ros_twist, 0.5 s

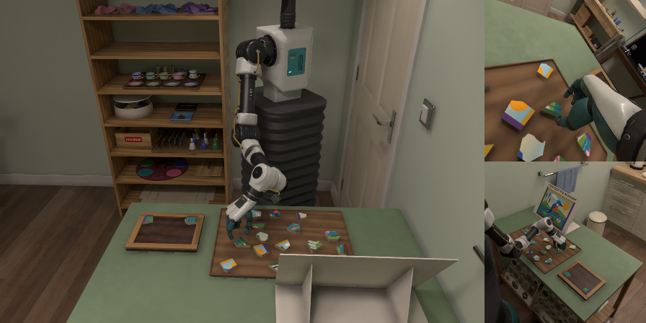R 442 -458 54, -1 -2 -100, 5 -100 2, 27, tips 15 17 124, 15 76 125, 6 44 74, -10 40 66, -21 39 59. Base. Camera 1360 -899 898, -79 39 -48, 45 89 -1

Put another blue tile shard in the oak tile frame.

twist: {linear: {x: 0.000, y: -0.002, z: -0.003}, angular: {x: 0.00, y: 0.00, z: 0.00}}
gripper: {position: 0.027}
thumb: {thumb_x: 0.000, thumb_y: 0.000, thumb_z: 0.000}
index: {index_x: 0.000, index_y: 0.000, index_z: 0.000}
middle: {middle_x: 0.000, middle_y: 0.000, middle_z: 0.000}
ring: {ring_x: 0.000, ring_y: 0.000, ring_z: 0.000}
little: {little_x: 0.000, little_y: 0.000, little_z: 0.000}
cmd_vel: {linear: {x: 0.000, y: 0.000}, angular: {z: 0.000}}
